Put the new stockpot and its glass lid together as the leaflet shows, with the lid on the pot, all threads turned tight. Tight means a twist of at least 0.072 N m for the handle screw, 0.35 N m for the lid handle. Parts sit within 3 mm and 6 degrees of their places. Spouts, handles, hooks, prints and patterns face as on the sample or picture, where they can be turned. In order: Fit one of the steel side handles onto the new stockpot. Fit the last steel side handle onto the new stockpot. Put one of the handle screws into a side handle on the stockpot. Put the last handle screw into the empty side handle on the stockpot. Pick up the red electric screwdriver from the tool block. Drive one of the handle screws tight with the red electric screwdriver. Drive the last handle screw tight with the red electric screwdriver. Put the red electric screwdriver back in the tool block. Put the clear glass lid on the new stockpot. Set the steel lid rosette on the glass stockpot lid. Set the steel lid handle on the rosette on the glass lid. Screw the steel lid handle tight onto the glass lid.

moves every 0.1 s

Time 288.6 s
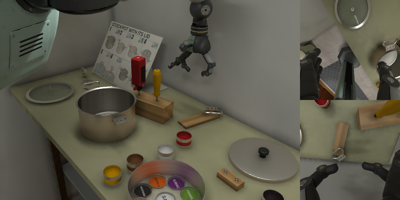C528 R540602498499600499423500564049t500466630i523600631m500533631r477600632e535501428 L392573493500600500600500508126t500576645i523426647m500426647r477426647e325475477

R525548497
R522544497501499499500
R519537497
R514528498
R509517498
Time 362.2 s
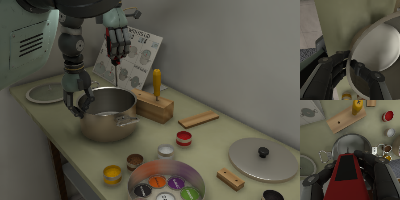C528 R470577481502600496552496415036t500468645i523517647m500521647r477519646e515473435 L441621457500600501587500550000t500509644i523495647m500494646r477496646e390507489

R462498533e458506524
R459498527501501500500
R460498520501501500500
R466499514
R477502508501501500500
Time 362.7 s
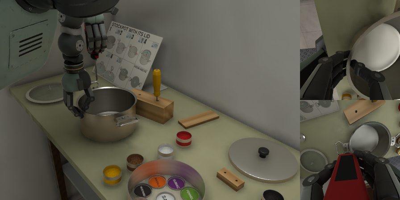C528 R448577495502600497550496413036t500468645i523517647m500521647r477519646e494477445 L441621457500600501587499550000t500509644i523495647m500494646r477496646e390507489

R489505503
R497504500 L500501499500501500500
hold
hold
hold
hold
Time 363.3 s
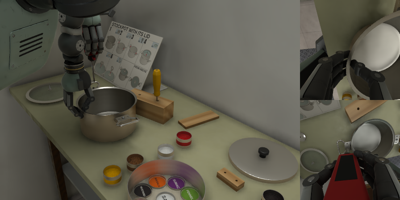C528 R446579496502600497549496413036t500468645i523517647m500521647r477519646e491478446 L441621457500600501587500549000t500509644i523495647m500494646r477496646e390507489

hold
R501498499
hold
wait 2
R499500498
R498502498
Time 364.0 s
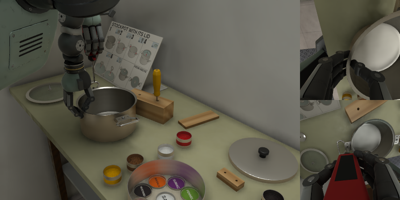C528 R446580496502600497549496413036t500468645i523517647m500521647r477519646e492478446 L441621457500600501587500549000t500509644i523495647m500494646r477496646e390507489

R497505498
R497507498
R497508498 Li500512494
R498506498
R499503498
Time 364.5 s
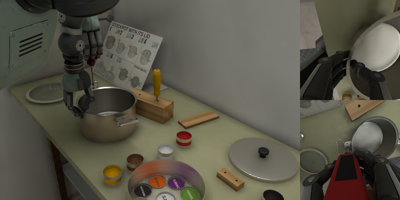C528 R445584496502600497549496413036t500468645i523517647m500521647r477519646e491481447 L441621457500600500587500549000t500509644i523495646m500494646r477496646e390507489

hold
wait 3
R500499499
R500500499
R500501499
R500502499
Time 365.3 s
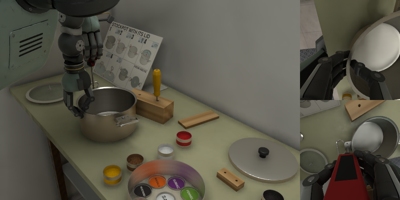C528 R445585496502600497549496413036t500468645i523517647m500521647r477519646e491482448 L441621457500600500587500549000t500509644i523495646m500494646r477496646e390507489

R500502499
R500501499
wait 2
R500502498
R500504498
hold
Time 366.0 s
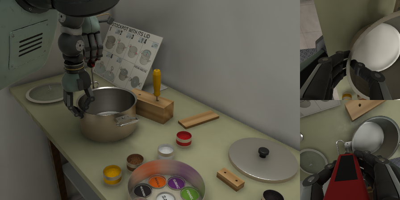C528 R445586496502600497549497413036t500468645i523517647m500521646r477519646e491482448 L441621457500600501587500549000t500509644i523495646m500494646r477496646e390507489

hold
R500504499
hold
R500504498
hold
